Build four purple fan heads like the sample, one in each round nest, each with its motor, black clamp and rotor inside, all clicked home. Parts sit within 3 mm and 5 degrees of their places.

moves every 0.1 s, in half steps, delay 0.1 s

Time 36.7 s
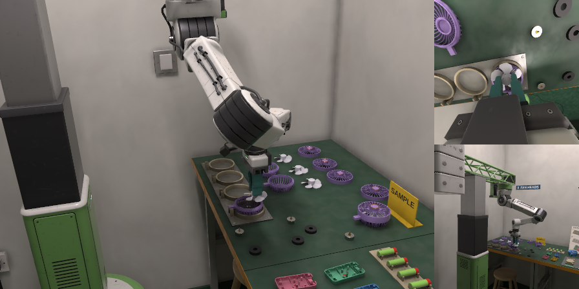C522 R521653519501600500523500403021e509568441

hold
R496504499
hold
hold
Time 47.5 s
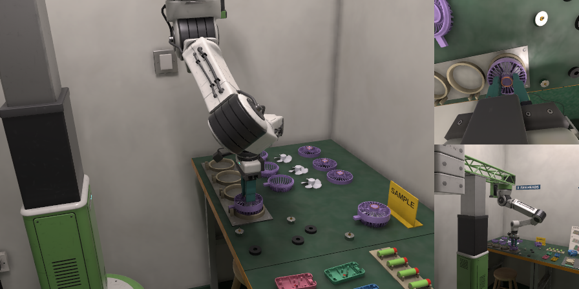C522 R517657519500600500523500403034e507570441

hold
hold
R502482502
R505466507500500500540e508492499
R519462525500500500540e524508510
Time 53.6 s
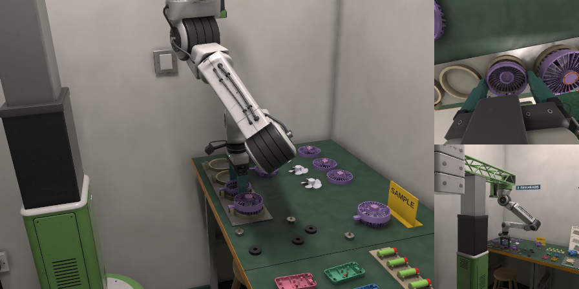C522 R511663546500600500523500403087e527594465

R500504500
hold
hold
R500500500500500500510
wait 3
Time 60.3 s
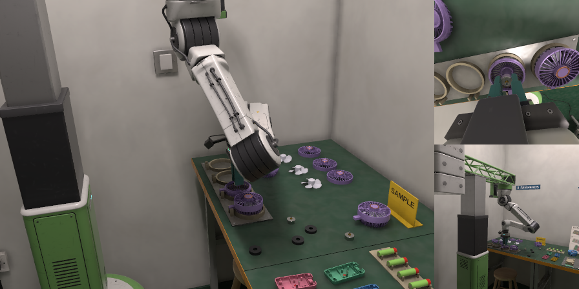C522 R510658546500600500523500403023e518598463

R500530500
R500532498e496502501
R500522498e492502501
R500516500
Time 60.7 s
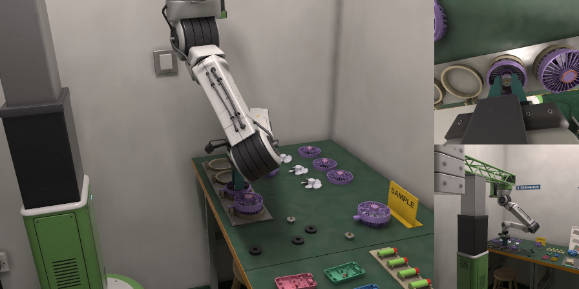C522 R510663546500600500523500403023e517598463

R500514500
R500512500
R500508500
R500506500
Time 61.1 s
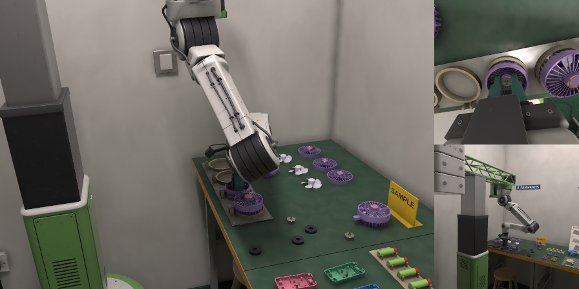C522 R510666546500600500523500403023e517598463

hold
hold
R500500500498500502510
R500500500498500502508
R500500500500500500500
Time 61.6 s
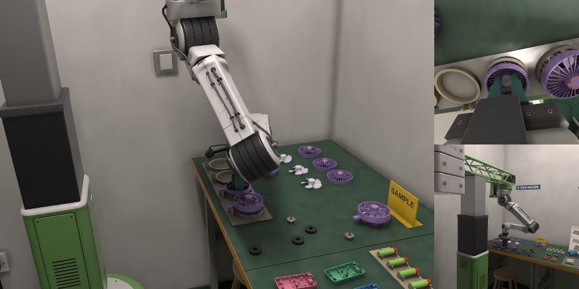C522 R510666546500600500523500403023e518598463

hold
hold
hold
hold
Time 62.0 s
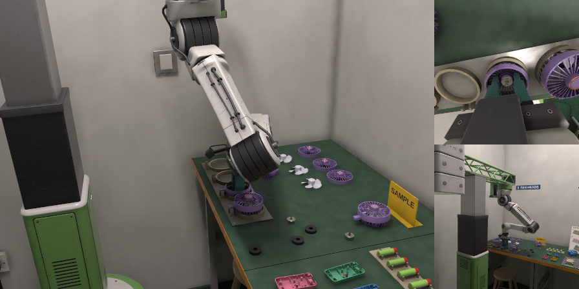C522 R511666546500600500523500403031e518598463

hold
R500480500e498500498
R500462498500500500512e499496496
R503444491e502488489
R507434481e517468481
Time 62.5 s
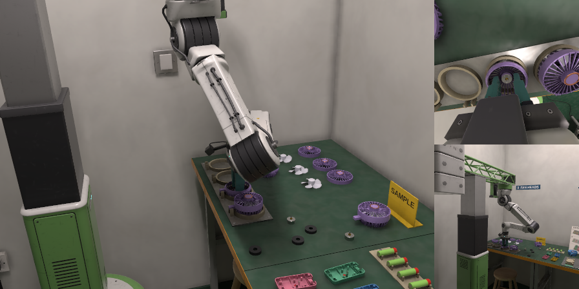C522 R511661546500600500523500403031e518597462

R516442451e512434451
R521458421e489404423
R519478399e460386410
R514490394e442378415
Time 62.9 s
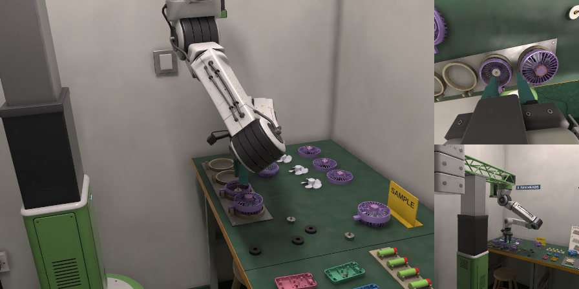C522 R514650533500600500523500403043e516579448

R510502393e436376426
R506508393e435380442
R504512394e436390458
R504516394e421410469
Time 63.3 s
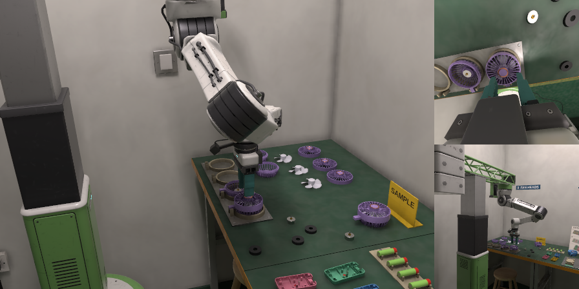C522 R516651511500600500523500403043e502554436

R504520396e401440479
R504522396e414448487
R504526398e457448495
R507530401e483452497
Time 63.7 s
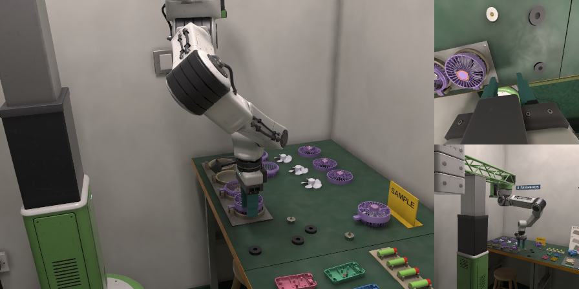C522 R516655492500600500523500403043e488545433

R508530415e496468499
R506528432e500482500
R504524455e498498498
R502518475e496506499
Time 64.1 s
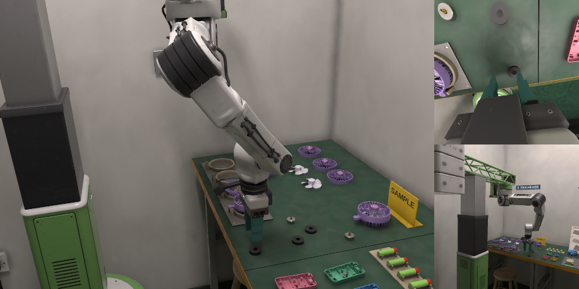C522 R518661474500600500523500403043e486537432

R500510490e493506497
hold
R500500500
hold
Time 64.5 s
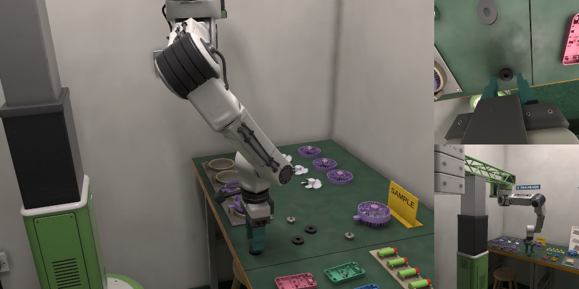C522 R518663470500600500523500403043e485538432

hold
R500512502
R500524502e494528501
R500528502e488536502
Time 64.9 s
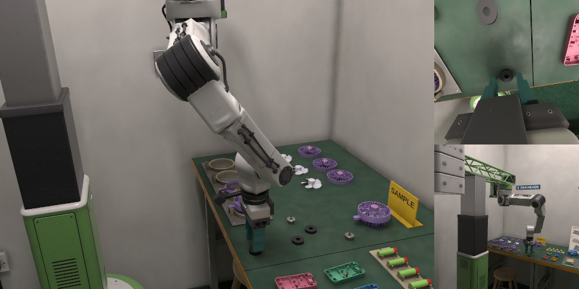C522 R518665470500600500523500403043e485539432

R500524500500500500476e492528501
R500516500e494518501
R500506500e496508501
Re498502500
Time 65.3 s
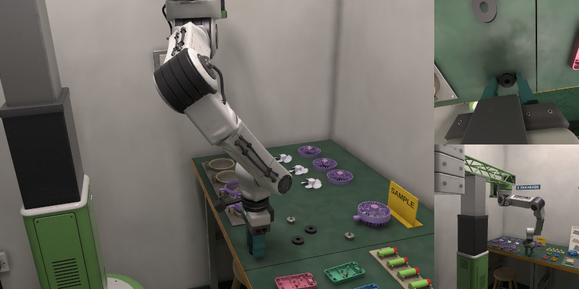C522 R518669471500600500523500403043e483545433

hold
R500500500
hold
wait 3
R499482506
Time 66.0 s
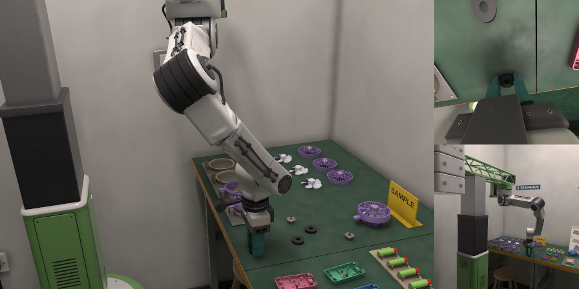C522 R518669471500600500523500403032e483546433

R498464514
R496450535
R494448558
R492450583e496510499
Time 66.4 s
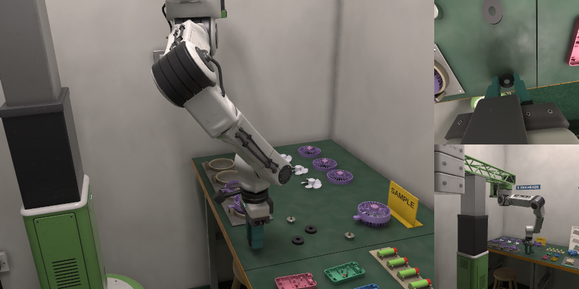C522 R518663474500600500523500403032e483542432

R489456597e503538504
R488466608e517560505
R489474612e532580511
R489480614e546598520
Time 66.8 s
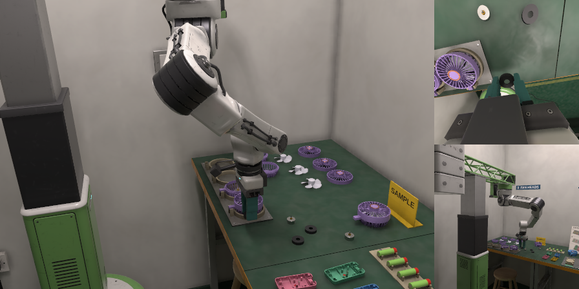C522 R516654493500600500523500403032e484548433

R488486616e556612529
R488492616e563626546
R488498616e566632564
R487506614e565634580
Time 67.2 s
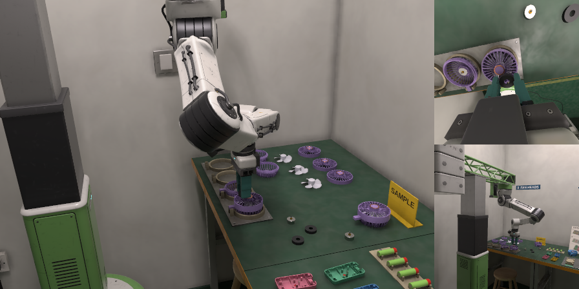C522 R513651521500600500523500403032e499578443

R489514610e575618590
R490522593e588580586
R492528572e586544572
R495530543e561520546
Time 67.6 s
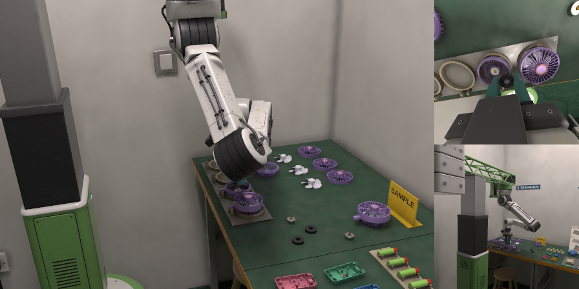C522 R511654542500600500523500403032e516596460

R498526521e534506522
R499514506e514498508
hold
hold
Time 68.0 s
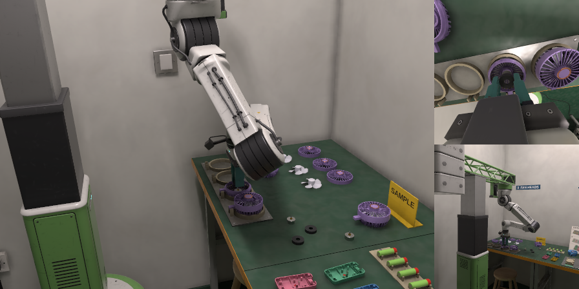C522 R510659546500600500523500403032e520597463

hold
R500512498
R500524498
R500526500
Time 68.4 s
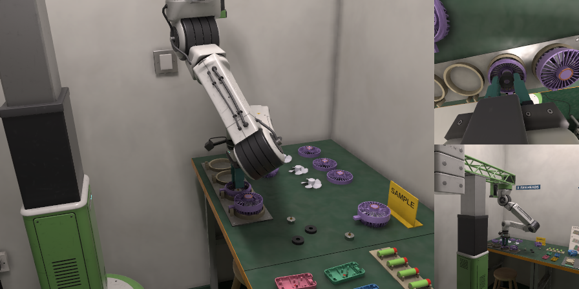C522 R510660546500600500523500403032e520597463

R500518500
R500514500e494504499
R500514500
R500516500
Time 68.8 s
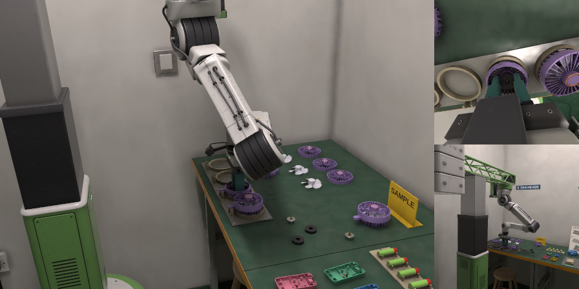C522 R510665546500600500523500403032e520597463

R500518500
R500520500
R500524500
hold
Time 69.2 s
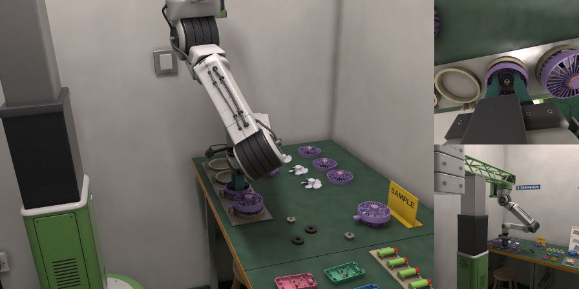C522 R510666546500600500523500403032e520597463

hold
R500512500e492506499
R500502498500500500510
R500500500500500500506
R500500500
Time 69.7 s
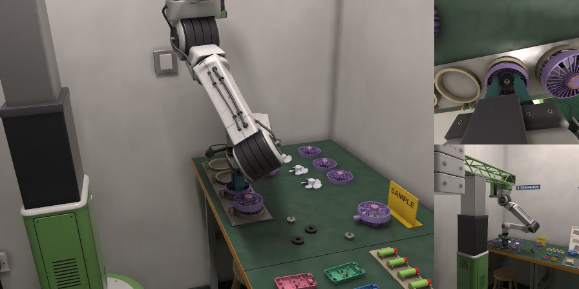C522 R510666546500600500523500403032e520597463

hold
hold
R500498500
hold
hold
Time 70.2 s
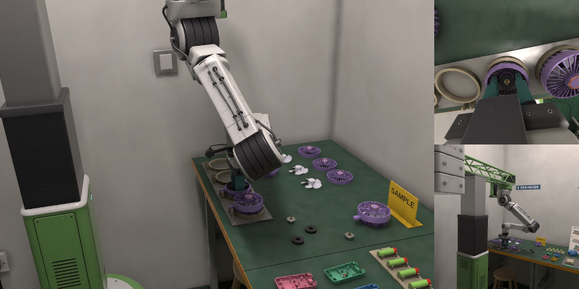C522 R510666546500600500523500403038e520597463

hold
R500482500
R502464500500500500496e502496498
R511446502e506496499
R525438506e534486506
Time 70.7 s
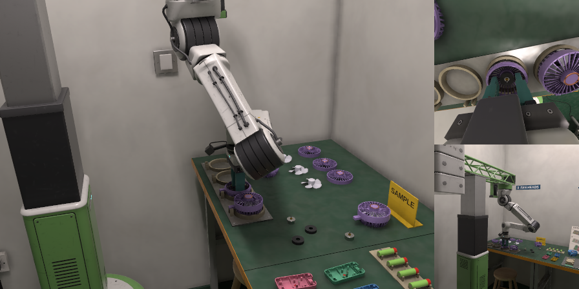C522 R511662546500600500523500403038e520597463

R555446513e560474516
R583464520e558478520
R598484524e542486521
R601498523e534492520
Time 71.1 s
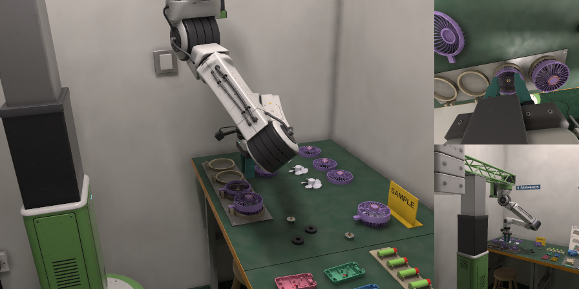C522 R521651548500600500523500403034e529593465

R601508523e532494523
R601514523e533496527
R601518523e533496529
R599522523e534496533
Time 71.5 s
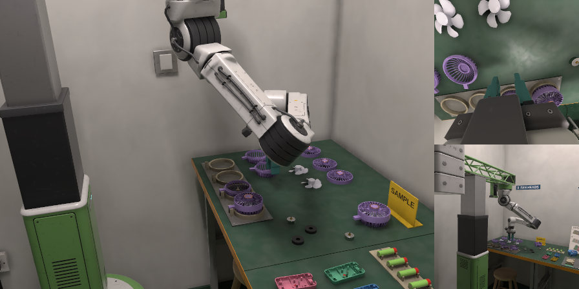C522 R545653554499600500523500403034e538591472

R599526523e533498535
R595528522e533500537
R582528518e528500534
R566526515e521500529
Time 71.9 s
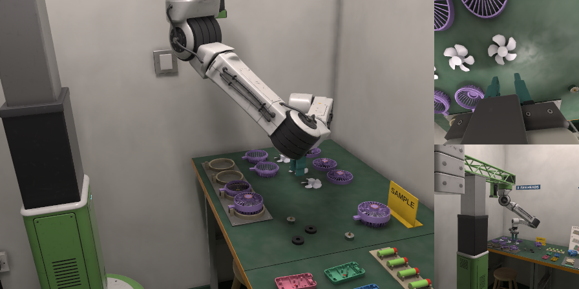C522 R566658558499600500523500403034e545591479

R544520510e512502522
R528514507
R513508502
hold
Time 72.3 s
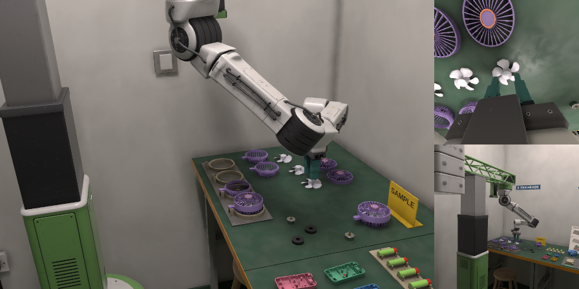C522 R574662560500600500523500403034e547591483

hold
hold
R500508500
R500516500
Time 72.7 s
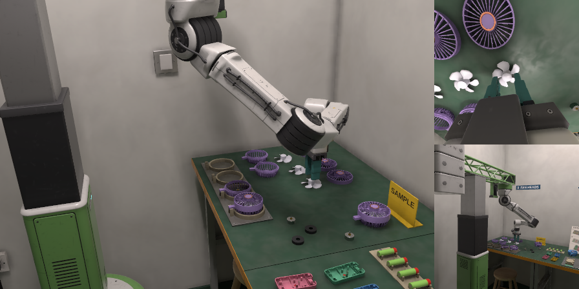C522 R574663560500600500523500403034e547592483

R498518500
R498514500500500500476
R500510500
R500506500
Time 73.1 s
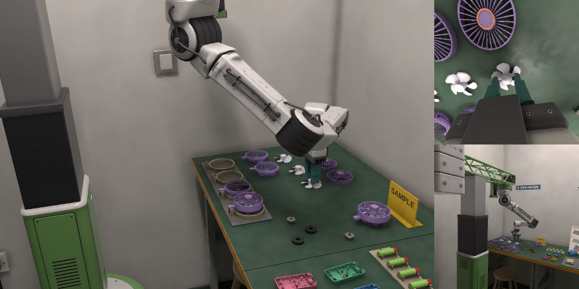C522 R574666560500600500523500403034e547592483

hold
hold
hold
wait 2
R491486497
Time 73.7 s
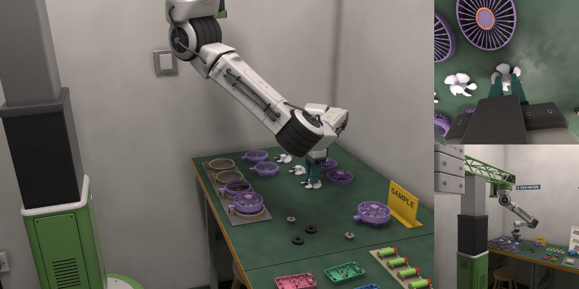C522 R574667560500600500523500403021e546593484

R479470494
R456462490e485496474
R434466485e476500468
R413470481e469502465
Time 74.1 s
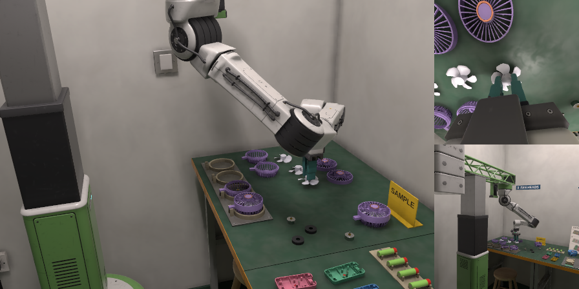C522 R568661559500600500523500403021e544592479

R403472478e467502463
R394476476e465504463
R394480476e464504468
R392484476e464504470
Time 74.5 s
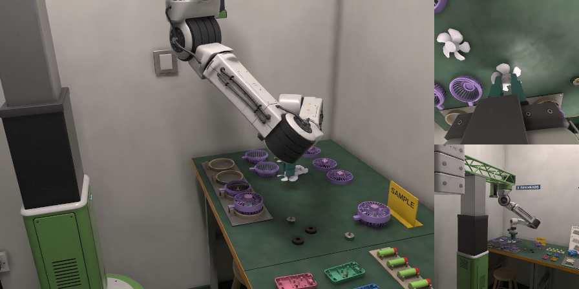C522 R547655554500600500523500403021e536592471

R392488476e465504474
R392494476e465506476
R396496476e466506480
R409502479e471508485
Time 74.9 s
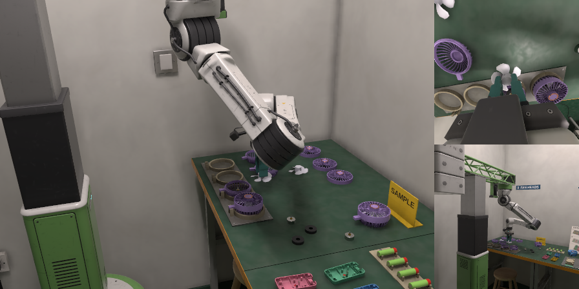C522 R528653550500600500523500403021e530593467

R426506484e478506490
R449510489e485504495
R470512493e489504498
hold
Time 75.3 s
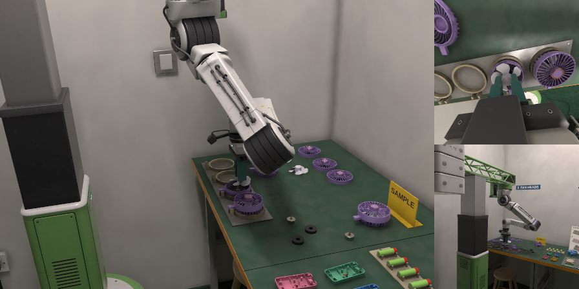C522 R512654546500600500523500403021e525594464

hold
R500500500
hold
hold
R500510498
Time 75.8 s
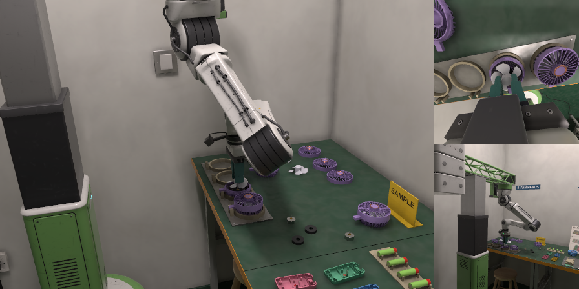C522 R510656546500600500523500403021e525595464

R500522498
R500522500
R500516502
R500516500
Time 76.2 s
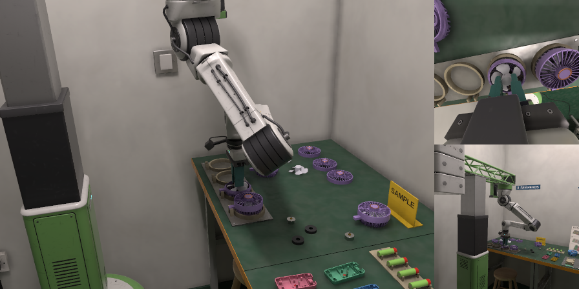C522 R510660546500600500523500403021e525595464

R500516500e492504499
R500520500
R500526500
R500526500
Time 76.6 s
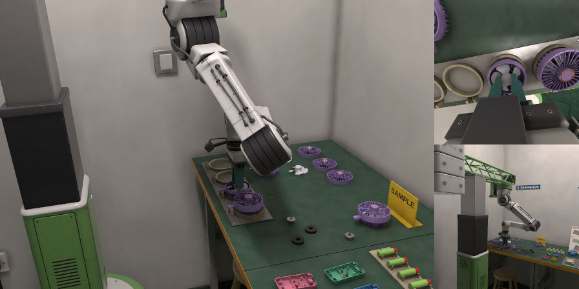C522 R510661546500600500523500403021e524595464

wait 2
R500514500
R500504498500500500510
R500500498
hold
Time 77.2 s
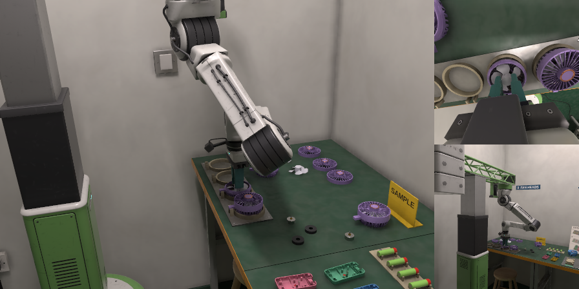C522 R510660546500600500523500403021e525595464

R500500500
hold
hold
hold
hold
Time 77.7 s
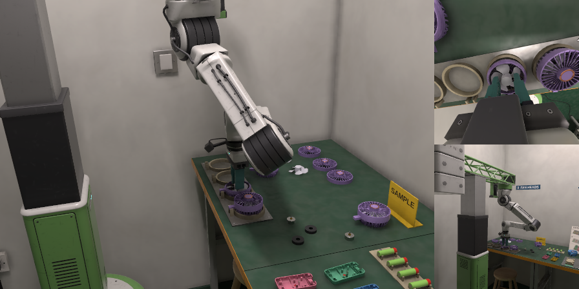C522 R510660546500600500523500403031e525594464

hold
R502482502e496502501
R511466502500500500506e502498500
R538466510e513496506
R568478517e525496514
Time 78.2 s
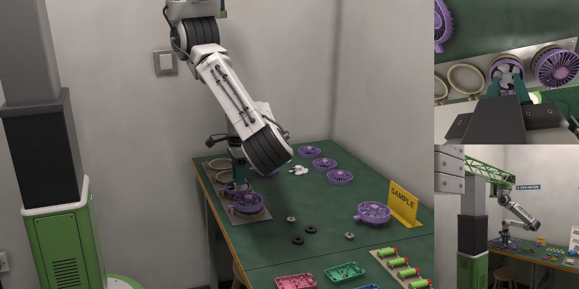C522 R514655547500600500523500403032e526594464

R594490524e532496521
R606496528e537496526
R613500529e538496530
R613504529e540496532
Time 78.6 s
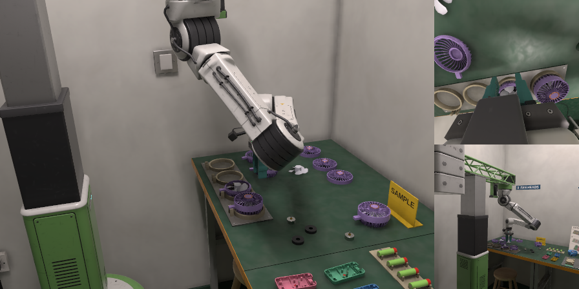C522 R532654551500600500523500403037e531593468

R613506529e541494536
R613508529e543492539
R613508529e544492541
R613510529e544492545
